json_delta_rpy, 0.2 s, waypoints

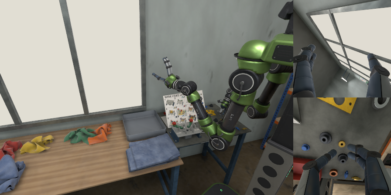R 422 -377 69, 0 -3 -100, -9 -100 3, 27, tips 0 -22 145, 12 21 146, -12 21 146. L 560 325 631, 77 16 62, 60 13 -79, 126, tips 0 75 145, 12 -74 147, -12 -74 147. Base. Camera -204 973 924, 73 -52 -45, -58 -81 -1

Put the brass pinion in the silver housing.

{"right": {"position": {"x": -0.5, "y": 0.4, "z": -40.6}, "thumb": {"thumb_x": 0.0, "thumb_y": 1.2, "thumb_z": 0.1}, "index": {"index_x": 0.0, "index_y": 0.1, "index_z": -0.1}, "middle": {"middle_x": 0.0, "middle_y": -0.4, "middle_z": 0.2}}, "left": {"position": {"x": -0.1, "y": 0.1, "z": 0.0}, "rotation": {"roll": 0.0, "pitch": 0.2, "yaw": -0.1}, "index": {"index_x": 0.0, "index_y": -0.1, "index_z": 0.0}, "middle": {"middle_x": 0.0, "middle_y": -0.1, "middle_z": 0.0}}, "base": {"forward": 0.0, "left": 0.1, "turn_left": 0.0}}
